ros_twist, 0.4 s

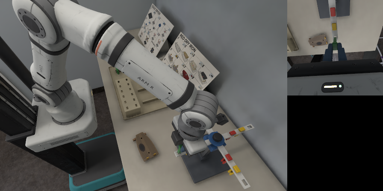R 470 -374 296, 0 1 -100, 1 -100 -1, 13. Base. Camera 305 -519 811, 16 60 -78, 95 -31 -4

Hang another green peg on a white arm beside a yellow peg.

twist: {linear: {x: -0.001, y: 0.000, z: -0.106}, angular: {x: 0.00, y: 0.00, z: 0.00}}
gripper: {position: 0.000}
cmd_vel: {linear: {x: 0.000, y: 0.000}, angular: {z: 0.000}}
